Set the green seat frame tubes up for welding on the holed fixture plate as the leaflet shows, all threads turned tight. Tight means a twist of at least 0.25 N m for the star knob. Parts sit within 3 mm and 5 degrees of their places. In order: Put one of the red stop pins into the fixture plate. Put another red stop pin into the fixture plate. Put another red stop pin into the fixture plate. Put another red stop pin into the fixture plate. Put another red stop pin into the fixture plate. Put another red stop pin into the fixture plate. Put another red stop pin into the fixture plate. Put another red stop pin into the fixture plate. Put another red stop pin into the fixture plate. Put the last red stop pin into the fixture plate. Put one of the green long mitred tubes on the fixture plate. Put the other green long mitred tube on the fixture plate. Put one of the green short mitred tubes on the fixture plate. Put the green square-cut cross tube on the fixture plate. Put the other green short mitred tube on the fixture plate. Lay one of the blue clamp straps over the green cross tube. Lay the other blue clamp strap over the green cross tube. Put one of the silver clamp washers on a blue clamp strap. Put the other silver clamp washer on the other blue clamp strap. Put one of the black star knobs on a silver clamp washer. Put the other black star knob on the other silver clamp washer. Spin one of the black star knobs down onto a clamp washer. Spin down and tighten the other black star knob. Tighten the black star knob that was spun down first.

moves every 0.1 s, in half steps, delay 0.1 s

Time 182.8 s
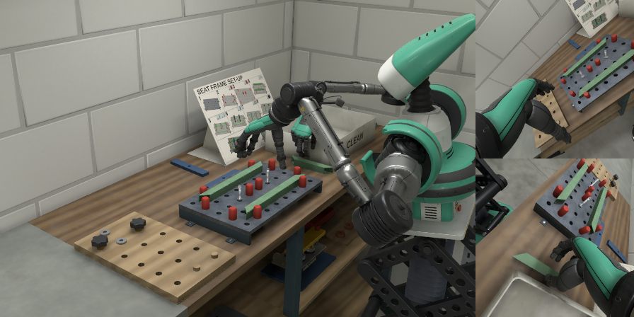C523 R565685692517596523442529423035t515522624i523572625m506572625r490540566l479539559e647639728 L518635561500600500573500431096t515512623i521394624m504394625r487393622l472396602e576638491

hold
R500502500
R500502500
hold
hold
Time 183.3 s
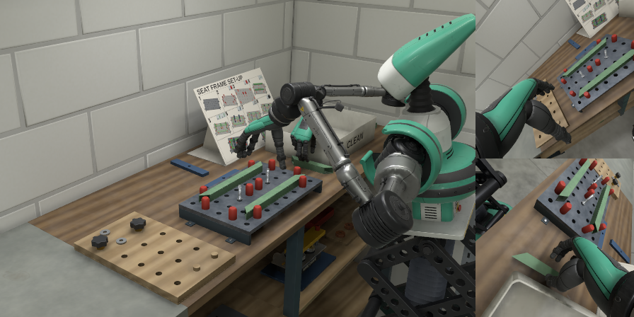C523 R565688692517596523442529423035t515522624i523572625m506572625r490540566l479539559e647640728 L518635561500600500573500431096t515512623i521394624m504394625r487393622l472396602e576638491

hold
R506504505
R509512508498500499500
R509520510e511500501
R507528508e511500501
R503530503
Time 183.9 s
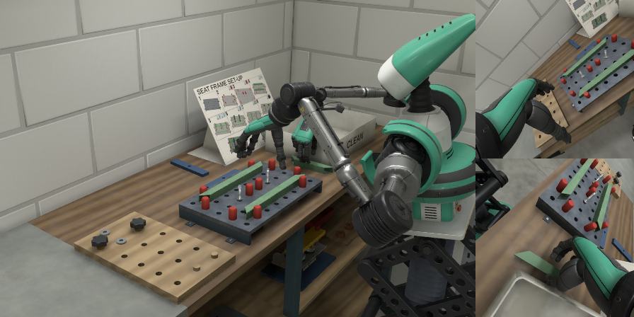C523 R566690693517596522442528423035t515522624i523572625m506572625r490540566l479539559e649640729 L518635561500600500573500431096t515512623i521394624m504394625r487393622l472396602e576638491

R502530499
R500522500
R501514502
hold
R502502499
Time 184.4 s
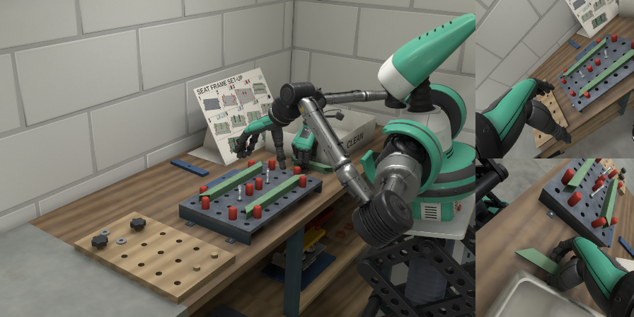C523 R567697693517596522443528423034t515522624i523572625m506572625r490540566l479539559e649642728 L518635561500600500573500431096t515512623i521394624m504394625r487393622l472396602e576638491

Rt500499501
hold
Rt500501500i500497500m500498500
R501500502t500508500i500492500m500492500
Rt500506499i500494500m500494500
Rt501509498i500497499m500498499r500500499l500500499
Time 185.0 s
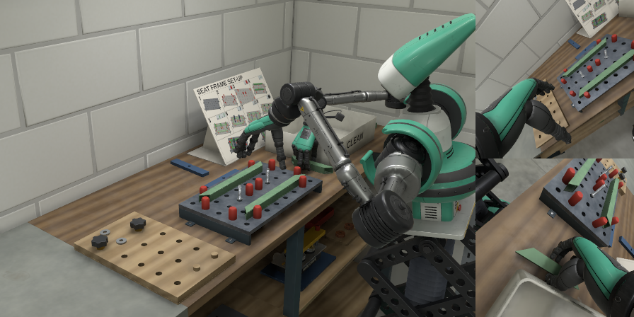C523 R567697694517596522443528423030t515524624i524569625m506569625r490540566l479539559e650642728 L518635561500600500573500431096t515512623i521394624m504394625r487393622l472396602e576638491

Rt502518495i499494498m500495498r500500497l501501498
Rt503528490i498488496m500489495l501500497
Ri498487496m500488495r500500497l501501497
Rt503525491i498485496m499487495r500500497
Rt502524491m499486495l500500498
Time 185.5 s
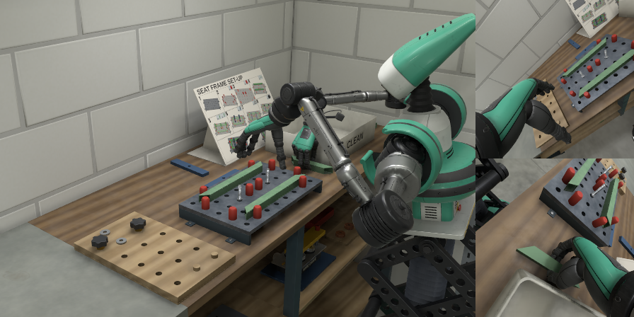C523 R567697694517596522442528423021t515531623i523567625m506567624r491540563l479539557e650642728 L518635561500600500573500431096t515512623i521394624m504394625r487393622l472396602e576638491

Rr500500497l500500498
R500498500t502525490m500487495l500500498
R499488498m500488495r499500497l500501498
R496472495
R493448490t502525491m499487494r500501498l500501498
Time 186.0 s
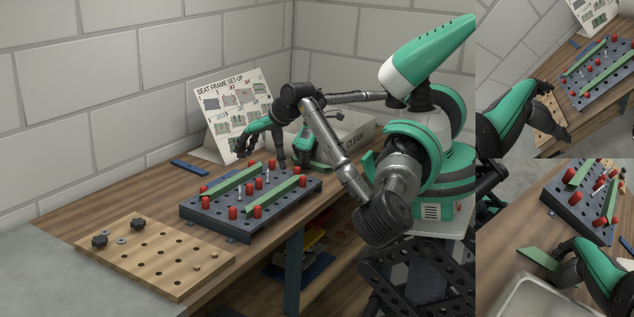C523 R567697694517596522443528423020t515531623i523566625m506566625r491540559l479540554e650642729 L518635561500600500573500431096t515512623i521394624m504394625r487393622l472396602e576638491

R488428483
R481414470
R471410459i499485495r500501499l500501499e452468492
R460420443e435468484
R450438430498500501500e424474477
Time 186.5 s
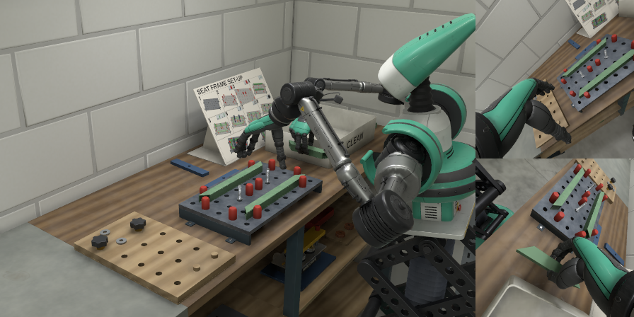C523 R562678688517596522442528423020t515531624i523566625m506566625r491541557l478541552e642636728 L518635561500600500573500431096t515512623i521394624m504394625r487393622l472396602e576638491

R440462420495500504500i498486495r499501499e422482471
R437480415493500506500
R437492415493500506500
R437500417492500507500
R448516430493500506500
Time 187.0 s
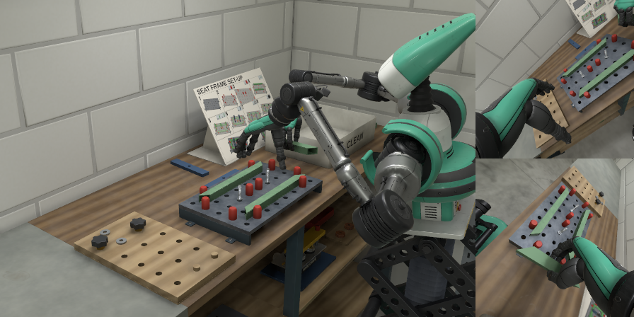C523 R546668666514597518442523422020t514531624i523566625m506566625r490542556l478542551e621632720 L518635561500600500573500431096t515512623i521394624m504394625r487393622l472396602e576638491

R462530449
R479532473499500502500e481510487
R493524492e498506499
R500514500e503504503
R501506502
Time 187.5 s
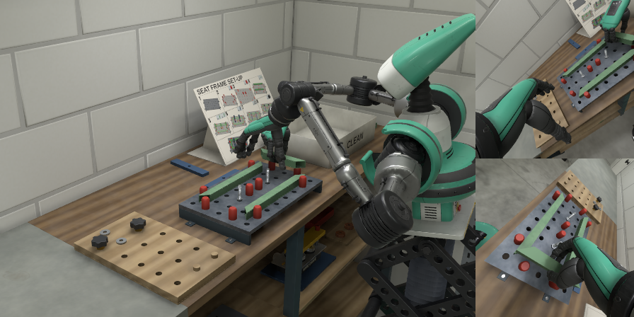C523 R537675654512598515441519421020t514531624i523566625m506566625r490542556l478542551e612635714 L518635561500600500573500431096t515512623i521394624m504394625r487393622l472396602e576638491

R500502500
hold
hold
R502500499
hold
hold
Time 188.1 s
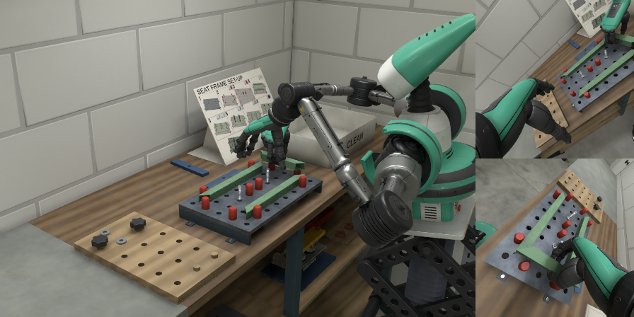C523 R537676655512598515441519421020t514531624i523566625m506566625r490542556l478542551e612635714 L518635561500600500573500431096t515512623i521394624m504394625r487393622l472396602e576638491

hold
R502500501498502501500
R502504501498502499500
R502506501
R502508499
R500510500
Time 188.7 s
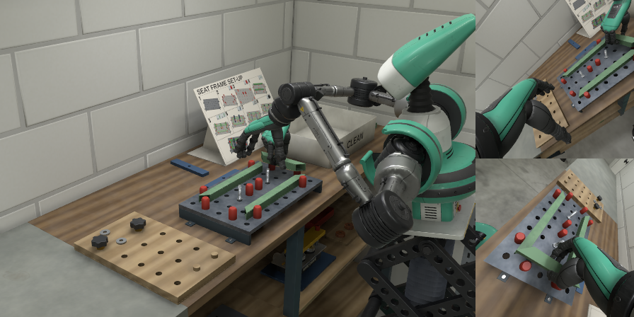C523 R537677655512598514441518422020t514531624i523566625m506566625r490542556l478542551e613636714 L518635561500600500573500431096t515512623i521394624m504394625r487393622l472396602e576638491

R500510500
R500510500
R500510500
R500508500
R502508499
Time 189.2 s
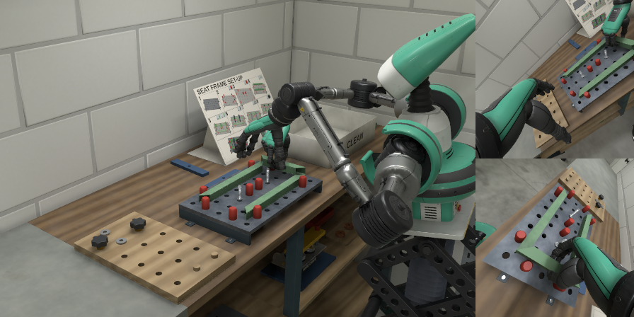C523 R537680655512598514441518422020t514531624i523566625m506566625r490542556l478542551e613637714 L518635561500600500573500431096t515512623i521394624m504394625r487393622l472396602e576638491

R502510499
R500510500
R500510500
R500508500
R500508500
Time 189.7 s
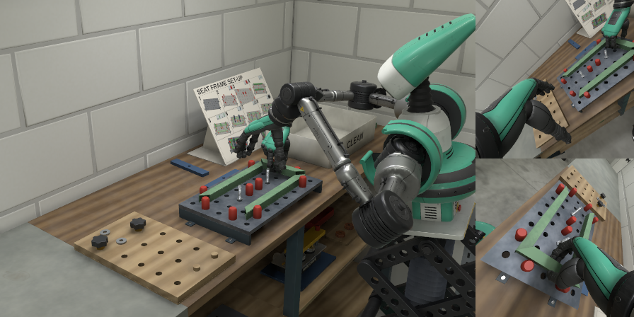C523 R537684655512598514441518422020t514531624i523566625m506566625r490542556l478542551e613639714 L518635561500600500573500431096t515512623i521394624m504394625r487393622l472396602e576638491

R501510502
R502510499
R502508499
R500504500
hold
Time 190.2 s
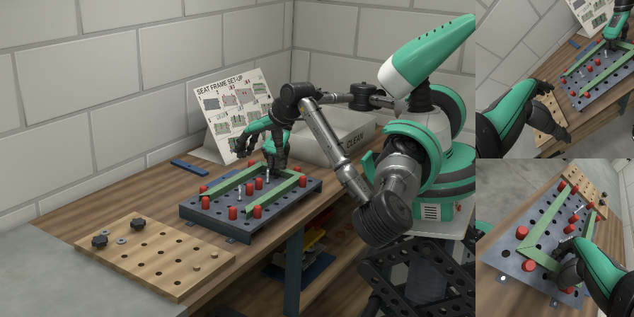C523 R537686655512598514441518422020t514531624i523566625m506566625r490542556l478542551e613640715 L518635561500600500573500431096t515512623i521394624m504394625r487393622l472396602e576638491

hold
R500498500
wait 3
R500500500t502521493i499488496m500489495r500501500
Rt501509498i500495499m500495499
R502502499t500499500i500501500m500501500r500499500
Rt500499500r500499500
Rt500499500i500502500m500502500
Rt500499500i500502500m500502500
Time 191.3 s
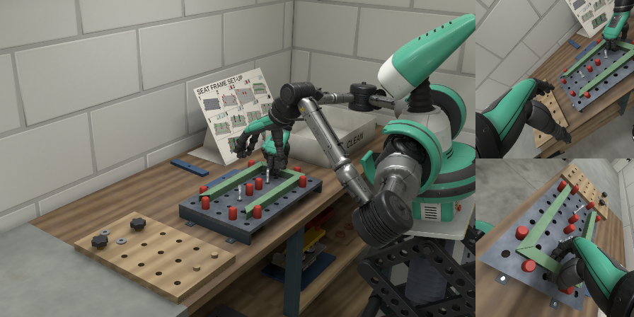C523 R537686655512598514441518422024t514528624i523567625m506567625r490542556l478542551e613640714 L518635561500600500573500431096t515512623i521394624m504394625r487393622l472396602e576638491

Rt500496500i500505500m500505500
Rt501490500i500508500m500508500r500498503l500500503
Rt501491500i500506500m500506500r500499506l501498505
Rr500499505l500499503
Ri500502500r500500503l501498505
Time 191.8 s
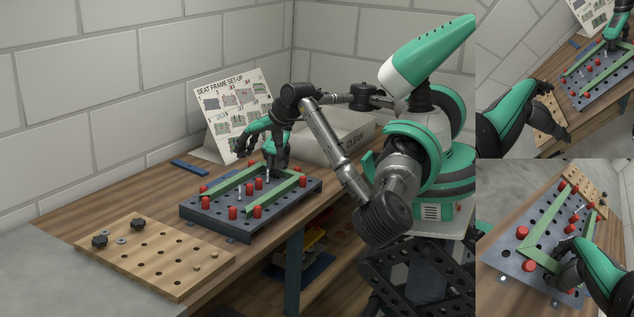C523 R537687655512598514441518422040t515519624i523574625m506575625r490540560l478541555e613640715 L518635561500600500573500431096t515512623i521394624m504394625r487393622l472396602e576638491

Rr500500502
R500498500r500500502
Ri501502501r500500502l500500502
R500494500r500500502
R500482500i500499500r500500502l500500501
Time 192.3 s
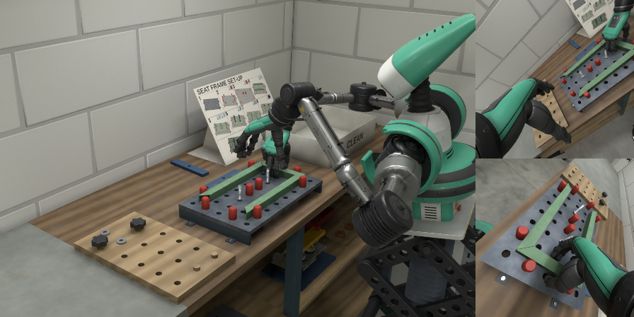C523 R537686655512598514441518422042t515518624i524576626m506575625r490540564l479539559e613640715 L518635561500600500573500431096t515512623i521394624m504394625r487393622l472396602e576638491

R500466500i500499500r500500502
R501442502
R504420505
R509410524
R518412547500502500500e524462516
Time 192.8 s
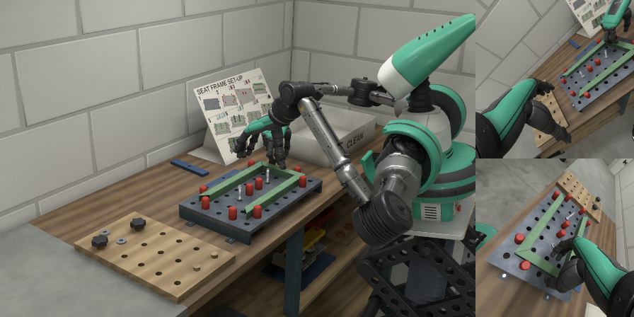C523 R537672656512598514441518422042t515518624i524576626m506575625r490540566l479539559e613636714 L518635561500600500573500431096t515512623i521394624m504394625r487393622l472396602e576638491

R521436556499512504500e542472527
R521466554497526509500e554488534
R523486564497534511500
R529490581498536513500
R532490593496536514500
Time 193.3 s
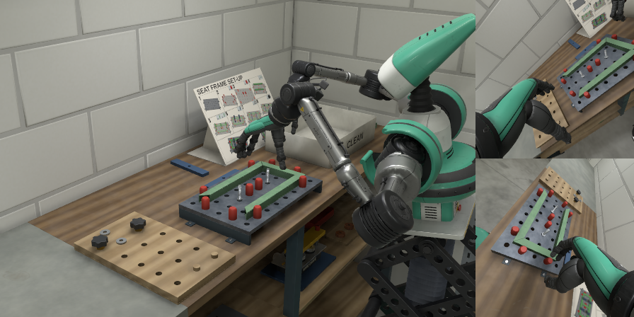C523 R543660672507599510425512435042t515518624i524576626m506575625r490540566l479539559e625631722 L518635561500600500573500431096t515512623i521394624m504394625r487393622l472396602e576638491

R534490600496536514500
R534490600498536513500
R532492599497534511500e588500515
R527494598497534511500
R524494599498536513500
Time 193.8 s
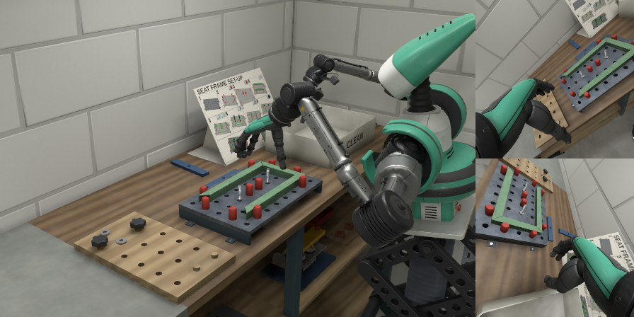C523 R552657699497600506407500463042t515518624i524576626m506575625r490540566l479539559e650633729 L518635561500600500573500431096t515512623i521394624m504394625r487393622l472396602e576638491

R522498600498536513500
R518496603498534513500
R515498606499530511500
R512500609503526510500
R508502608505524509500
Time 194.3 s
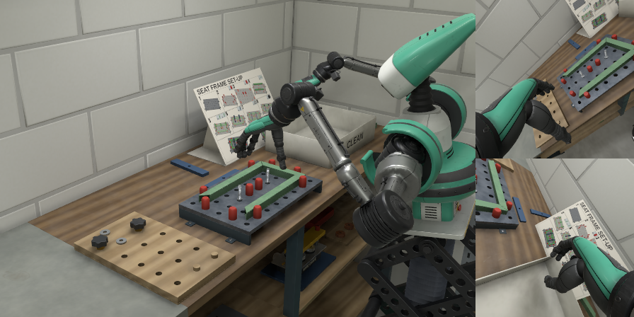C523 R557657727488599507401488493042t515518624i524576626m506575625r490540566l479539559e667634728 L518635561500600500573500431096t515512623i521394624m504394625r487393622l472396602e576638491

R504502610505524509500
R501504608505526509500
R499506609505526509500
R495508608505524509500e490496503
R493508609505524509500
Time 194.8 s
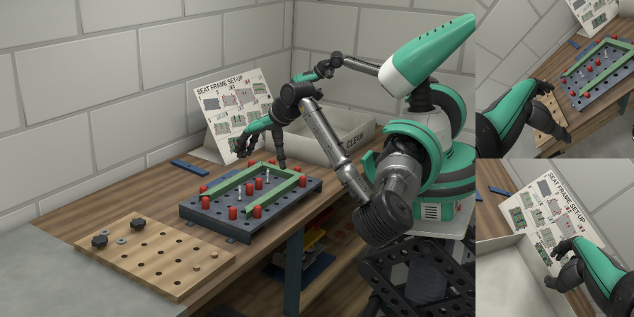C523 R558658757482597514403480516042t515518624i524576626m506575625r490540566l479539559e670635728 L518635561500600500573500431096t515512623i521394624m504394625r487393622l472396602e576638491

R494506604505524509500
R495506595504522507500
R495504575504518505500
R495502552504514505500
R496502528503508503500
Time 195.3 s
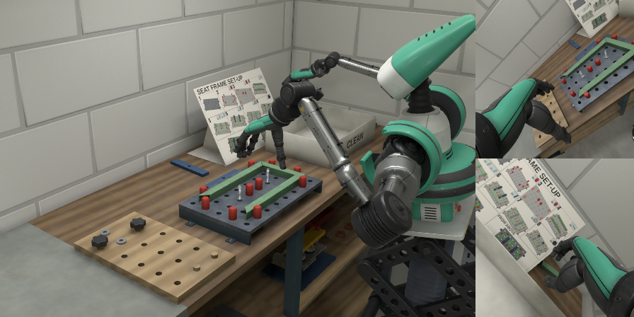C523 R558660782480596521410474533042t515518624i524576626m506575625r490540566l479539559e664635729 L518635561500600500573500431096t515512623i521394624m504394625r487393622l472396602e575638491

R498500509
hold
hold
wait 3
R498500499
hold
